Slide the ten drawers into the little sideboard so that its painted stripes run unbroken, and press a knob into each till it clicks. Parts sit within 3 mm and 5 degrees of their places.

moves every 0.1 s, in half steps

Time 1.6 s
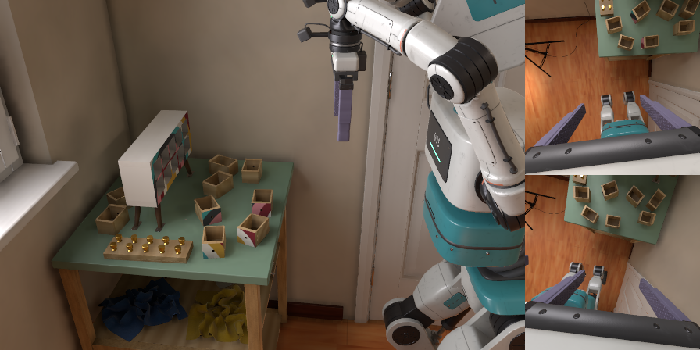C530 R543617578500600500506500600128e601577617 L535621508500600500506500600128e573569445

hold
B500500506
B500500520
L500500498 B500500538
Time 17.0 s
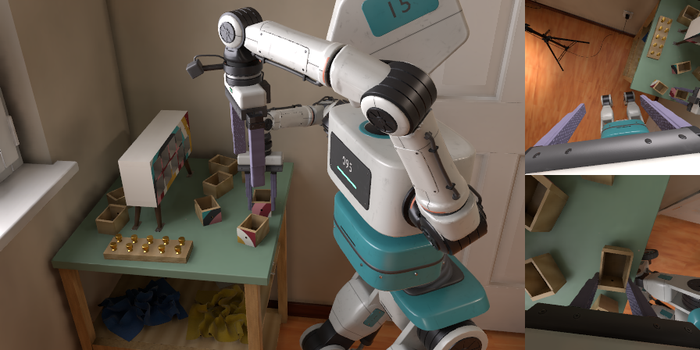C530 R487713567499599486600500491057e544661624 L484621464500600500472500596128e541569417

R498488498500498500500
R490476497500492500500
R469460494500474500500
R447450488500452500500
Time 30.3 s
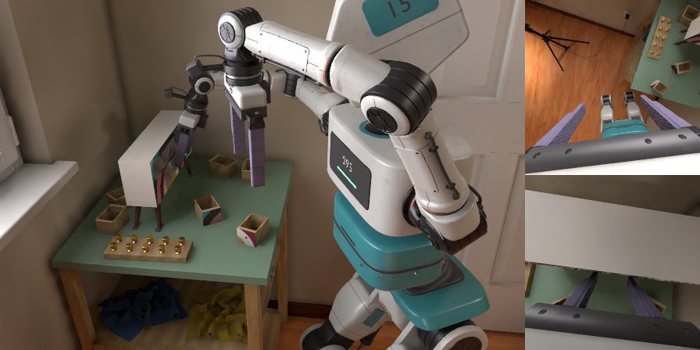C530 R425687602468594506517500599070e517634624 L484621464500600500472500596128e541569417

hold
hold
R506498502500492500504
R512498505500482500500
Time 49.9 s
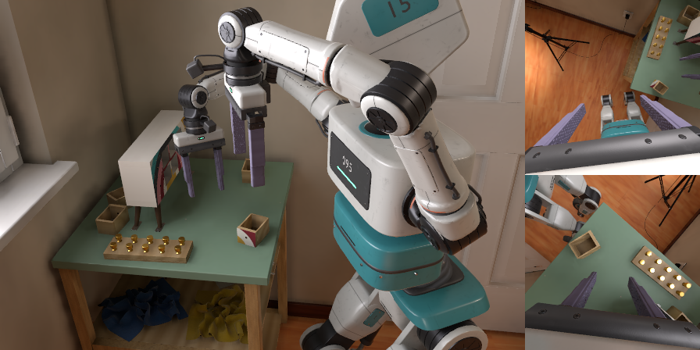C530 R451686548507599485412499452074e499617612 L484621464500600500472500596128e541569417

R546520475500400500500
R544522475500402498500e478482478
R544522477500402498500e476478472
R542520477500400500500e478472470
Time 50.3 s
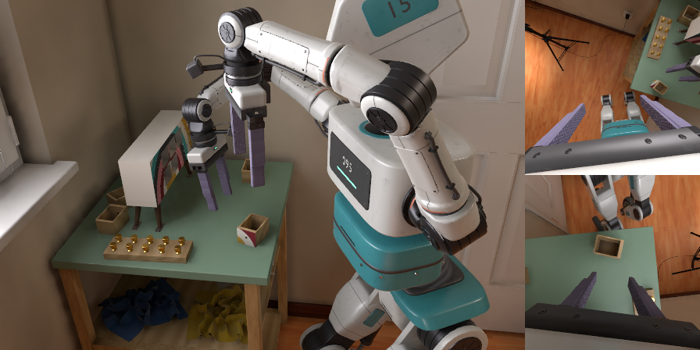C530 R461691542516599495469500405074e495614607 L484621464500600500472500596128e541569417

R542522477500400500500
R542520477500400500500
R540522477500402500500e480476467
R538522477498402500500e479476463
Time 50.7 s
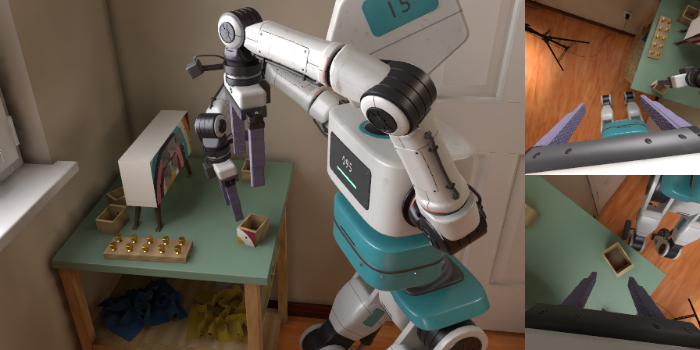C530 R470696537515599508543501410074e489609599 L484621464500600500472500596128e541569417

R536522477500404500500e478486468
R533524480500418498500
R525524484500434498500
R515522489498456500500
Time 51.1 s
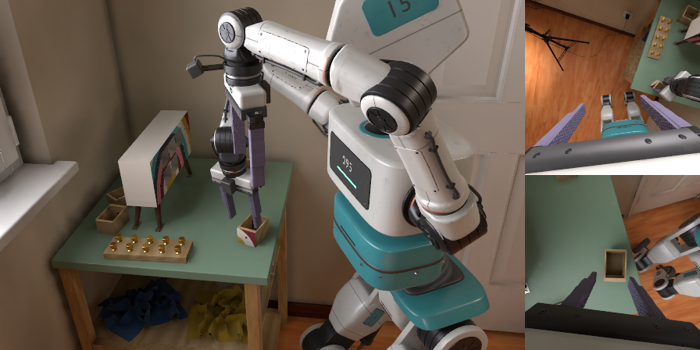C530 R477701533508598515586501449074e485607592 L484621464500600500472500596128e541569417

R510518493498478500500
hold
R500502500500498500500
R500500500500500500500
hold
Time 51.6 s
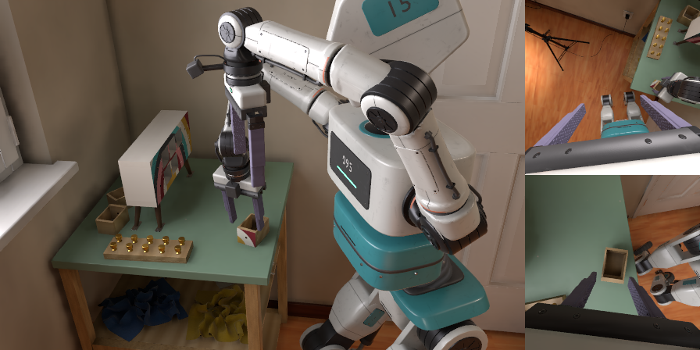C530 R478703533508598516589500454074e483607591 L484621464500600500472500596128e541569417

hold
R500508500
R500520500
R502534500
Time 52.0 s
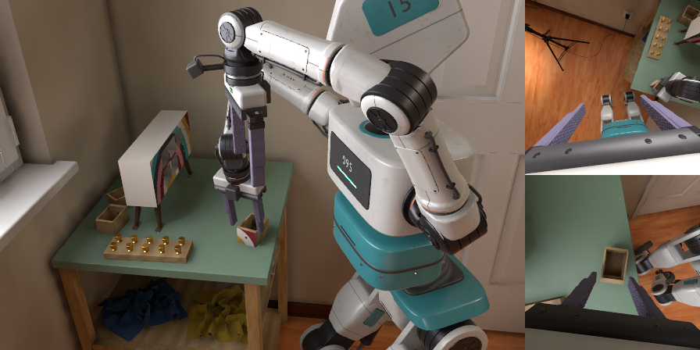C530 R478706533508598516589500454074e483608590 L484621464500600500472500596128e541569417

R502544502
R502538502
R500526500498500500460
R500512500500500500460
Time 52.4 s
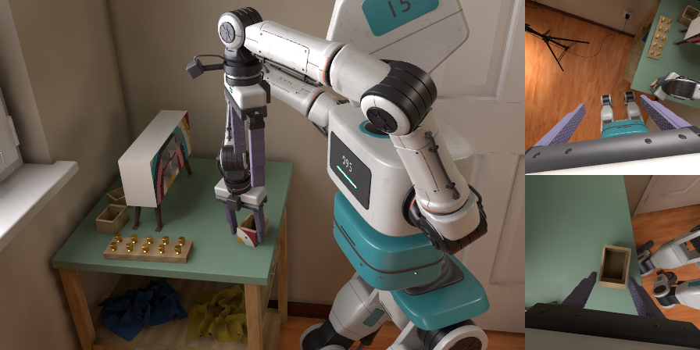C530 R478712533508599515589500454074e480611589 L484621464500600500472500596128e541569417

R500504500500500500460
hold
hold
hold
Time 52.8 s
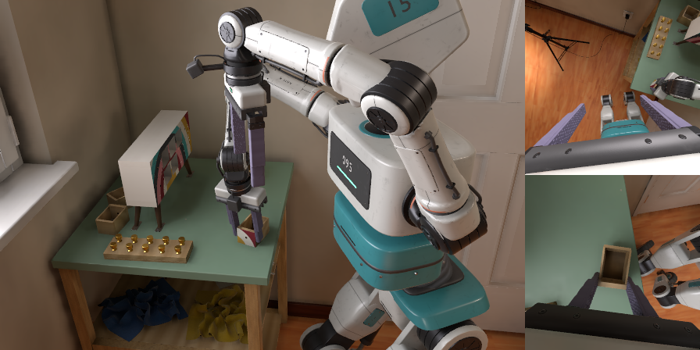C530 R478713533508599515589500454058e480611589 L484621464500600500472500596128e541569417

R500498500500500500460
R500498500500500500490
R500498500500502500490
R500490500500504500490
R498480502500508500500
